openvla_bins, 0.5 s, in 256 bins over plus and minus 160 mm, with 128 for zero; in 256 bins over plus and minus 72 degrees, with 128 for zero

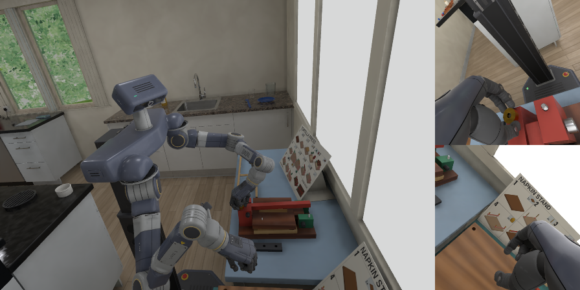R 77 361 723, 13 89 43, 99 -13 -2, 18, tips 15 24 125, 16 69 125, 7 44 74, -10 40 66, -22 39 59. L 111 279 1119, 13 89 43, 98 -18 7, 21, tips 18 -30 124, 24 -66 125, 6 -66 125, -10 -41 58, -22 -40 53. Base. Camera 887, -13 -89 -43

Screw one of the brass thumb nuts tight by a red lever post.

128 128 128 128 128 128 47 128 128 128 128 128 128 128 128 128 128 128 128 128 128 128 127 128 130 114 36 83 50 127 128 128 128 128 128 128 128 128 128 128 128 128 128 128 128 128 128
